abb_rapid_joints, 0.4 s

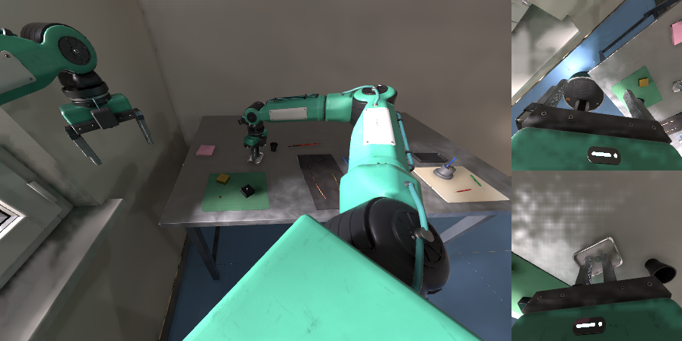R joints 111 69 -123 94 96 -75 12, 566 -503 16, 1 0 -100, 17 -98 0, 19. L joints 110 5 -90 72 108 -98 68, 604 -71 252, 0 0 -100, 0 -100 0, 110. Torso joints 559. Camera 115 -61 506, 53 -52 -68, -70 -71 0
T_ROB_R: MoveAbsJ [110.7,69.4,-123.0,94.3,96.2,-75.5,12.1], vmax, fine, tool0;
T_ROB_R: g_MoveTo 19.2;
T_ROB_L: MoveAbsJ [109.7,4.8,-89.5,71.8,108.1,-98.0,68.3], vmax, fine, tool0;
T_ROB_L: g_MoveTo 110.0;
Set_torso [559.5];

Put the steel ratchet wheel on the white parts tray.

T_ROB_R: MoveAbsJ [114.6,69.5,-123.9,94.7,97.7,-78.2,11.9], vmax, fine, tool0;
T_ROB_R: g_MoveTo 19.1;
T_ROB_L: MoveAbsJ [109.8,4.8,-89.5,71.9,108.1,-98.0,68.4], vmax, fine, tool0;
